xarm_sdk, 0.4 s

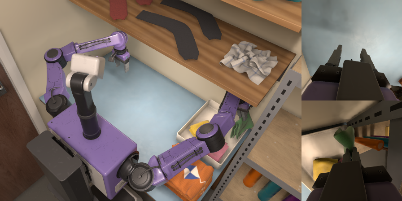R 681 -387 161, 13 -40 -91, -6 -92 40, 9. L 539 325 157, 6 0 -100, 0 -100 0, 59. Base. Camera -241 -493 1189, 51 39 -76, 64 -77 4
right.set_servo_cartesian([680.7, -386.6, 161.5, 156.3, -8.2, -0.3])
right.set_gripper_position(83)
left.set_servo_cartesian([539.4, 324.6, 157.3, -179.9, -3.7, 0.1])
left.set_gripper_position(537)
base.move(0.0, 0.0, 0.0)

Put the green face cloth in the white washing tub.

right.set_servo_cartesian([681.5, -386.7, 128.5, 155.3, -7.5, -0.4])
right.set_gripper_position(52)
left.set_servo_cartesian([539.5, 324.9, 157.2, -179.9, -3.7, 0.1])
